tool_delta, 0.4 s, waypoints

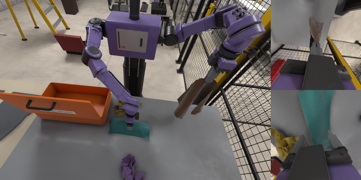R 6 744 329, 1 100 0, -14 0 -99, 79. L 341 378 377, 0 100 1, 15 -1 99, 2. Base. Camera 1657, 4 78 62, 100 -4 0

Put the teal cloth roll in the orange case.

R499503548500500501498 L500500500500500500498 B500500500
